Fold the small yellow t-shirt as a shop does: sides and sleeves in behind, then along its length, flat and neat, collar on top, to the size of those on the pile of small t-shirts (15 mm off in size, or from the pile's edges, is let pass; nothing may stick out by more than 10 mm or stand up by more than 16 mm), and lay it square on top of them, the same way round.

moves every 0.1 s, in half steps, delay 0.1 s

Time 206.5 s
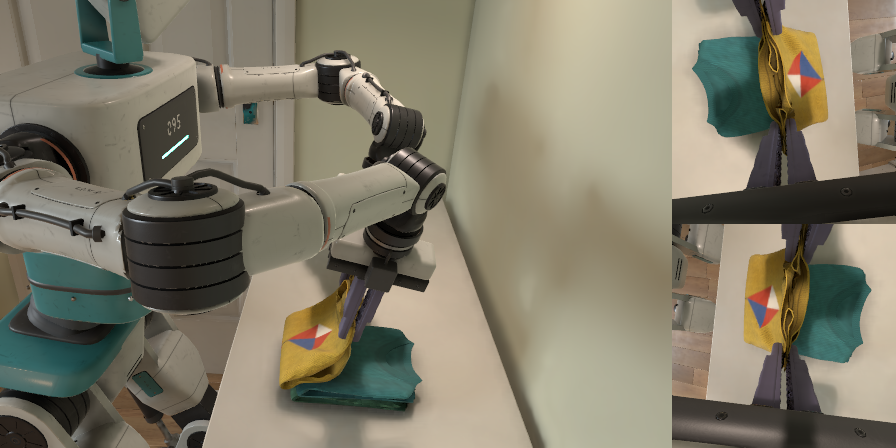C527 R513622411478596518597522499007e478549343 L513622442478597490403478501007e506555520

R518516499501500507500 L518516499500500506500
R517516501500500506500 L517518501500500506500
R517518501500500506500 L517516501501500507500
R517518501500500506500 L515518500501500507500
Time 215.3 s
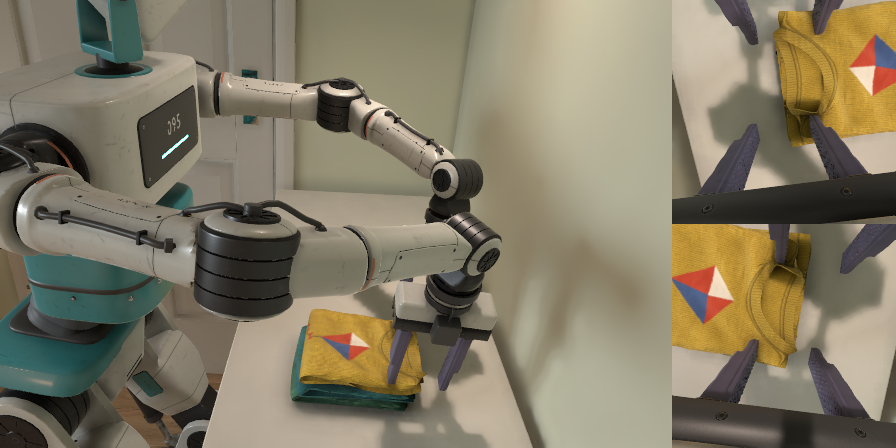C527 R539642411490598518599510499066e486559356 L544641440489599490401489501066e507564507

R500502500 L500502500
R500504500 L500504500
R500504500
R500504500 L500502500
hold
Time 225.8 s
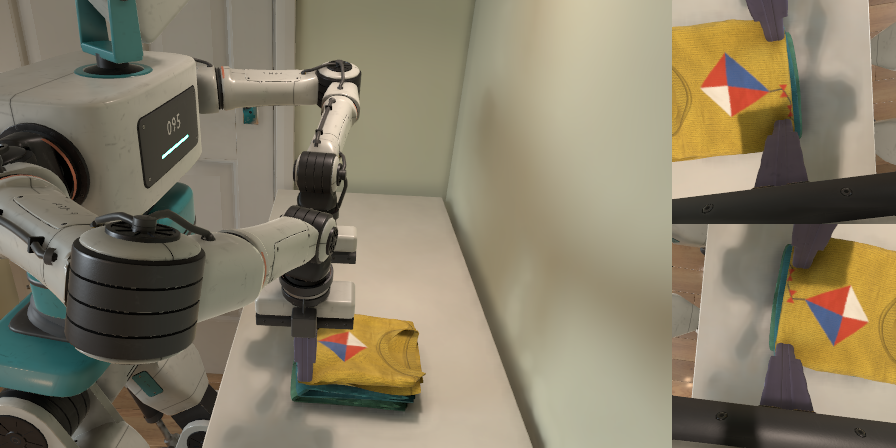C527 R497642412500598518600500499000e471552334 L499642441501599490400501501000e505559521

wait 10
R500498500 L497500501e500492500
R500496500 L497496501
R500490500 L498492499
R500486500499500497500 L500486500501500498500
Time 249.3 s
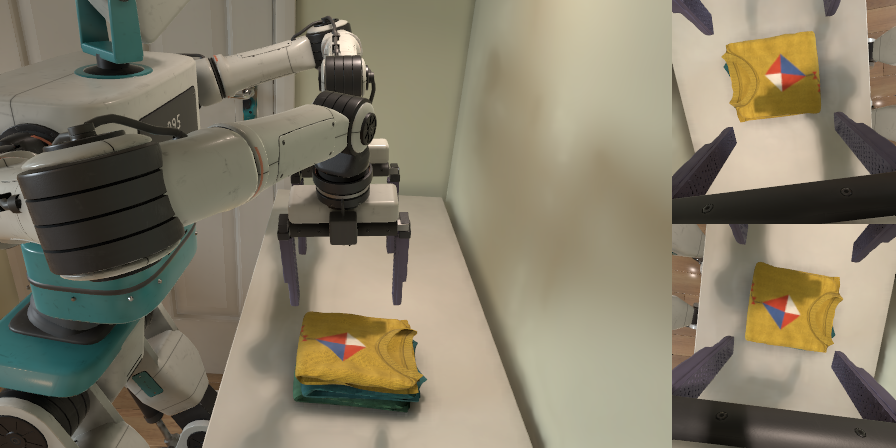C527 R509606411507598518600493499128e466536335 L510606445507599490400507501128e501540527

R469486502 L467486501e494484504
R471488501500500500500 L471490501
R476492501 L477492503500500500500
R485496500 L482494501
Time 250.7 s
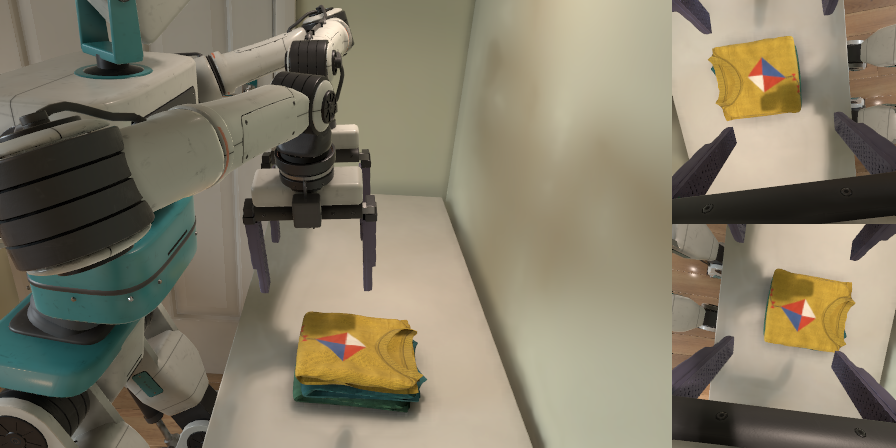C527 R500602412508598517600492499128e462534332 L501602446508599490400508501128e500536528

done
